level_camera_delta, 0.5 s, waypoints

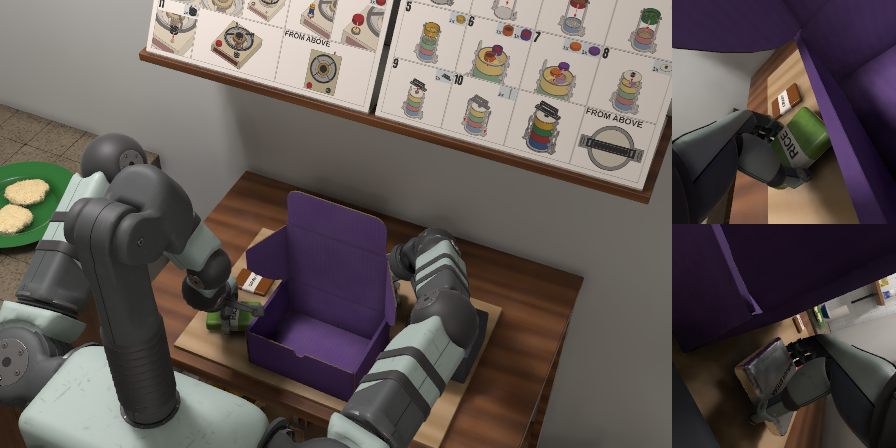R 55 1244 1110, -4 98 21, -98 -8 19, 81, tips 13 -10 103, 18 87 105, 3 82 105, -10 81 102. L -199 1260 1082, 0 100 0, -4 0 -100, 54, tips 13 -6 104, 18 -73 106, 3 -73 105, -11 -73 102. Base. Camera 1286, 0 69 72, 100 1 0

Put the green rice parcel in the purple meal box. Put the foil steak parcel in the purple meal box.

R509474497500500500487t500513503i500492502m500494500r500500500 L499460499500500500485t500488500i500506500m500502500r500503500 B500500500
